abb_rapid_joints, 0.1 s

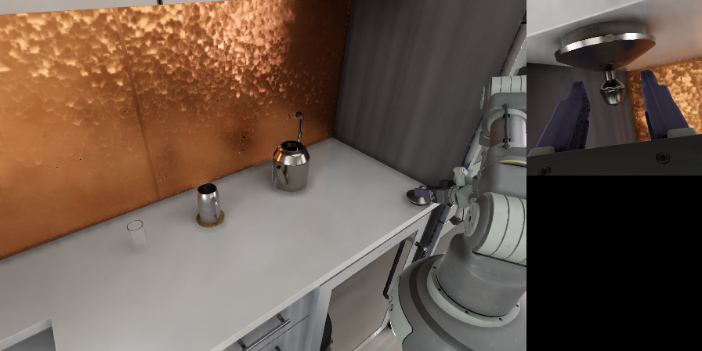R joints 103 63 -13 113 -56 -69 12, -35 -534 55, 47 -75 -47, 84 54 0, 50. Torso joints 308. Camera 400 489 751, 14 -82 -56, -99 -17 0
MoveAbsJ [103.3,63.2,-13.1,113.2,-56.0,-69.0,11.5], vmax, fine, tool0;
g_MoveTo 49.6;
Set_torso [307.8];

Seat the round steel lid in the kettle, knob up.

MoveAbsJ [102.5,63.6,-12.6,111.9,-55.0,-67.9,12.0], vmax, fine, tool0;
